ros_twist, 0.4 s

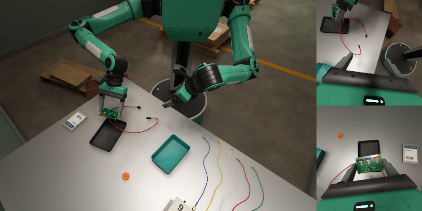R 696 -347 109, 57 -16 -80, -20 -98 5, 79. L 636 -81 162, -26 -55 -79, -90 43 -1, 100. Camera 1110 -95 683, -63 -6 -78, -9 100 -1

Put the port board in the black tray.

right_twist: {linear: {x: 0.036, y: -0.013, z: -0.007}, angular: {x: 0.10, y: 0.05, z: -0.71}}
right_gripper: {position: 0.069}
left_twist: {linear: {x: 0.000, y: 0.000, z: 0.000}, angular: {x: 0.00, y: 0.00, z: 0.00}}
left_gripper: {position: 0.100}
